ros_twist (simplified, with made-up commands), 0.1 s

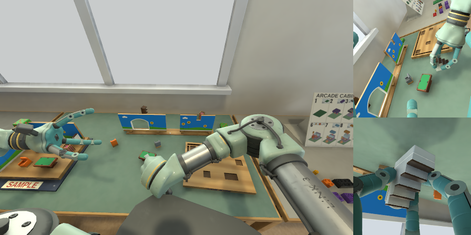R 356 221 82, 48 43 -77, -49 85 17, 30, tips 0 -32 147, 15 10 149, -16 10 150. L 292 386 274, 52 -84 -17, -85 -53 3, 142, tips 0 82 147, 71 -41 147, -71 -41 147. Base. Camera 105 31 586, 74 24 -63, 31 -95 0

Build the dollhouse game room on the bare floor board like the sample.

right_twist: {linear: {x: 0.137, y: -0.190, z: 0.001}, angular: {x: 0.03, y: 0.02, z: -0.98}}
right_gripper: {position: 0.015}
right_thumb: {thumb_x: 0.000, thumb_y: 0.000, thumb_z: 0.000}
right_index: {index_x: 0.000, index_y: 0.000, index_z: 0.000}
right_middle: {middle_x: 0.000, middle_y: 0.000, middle_z: 0.000}
left_twist: {linear: {x: 0.000, y: 0.000, z: 0.000}, angular: {x: 0.00, y: 0.00, z: 0.00}}
left_gripper: {position: 0.142}
left_thumb: {thumb_x: 0.000, thumb_y: 0.000, thumb_z: 0.000}
left_index: {index_x: 0.000, index_y: 0.000, index_z: 0.000}
left_middle: {middle_x: 0.000, middle_y: 0.000, middle_z: 0.000}
cmd_vel: {linear: {x: 0.000, y: 0.000}, angular: {z: 0.00}}
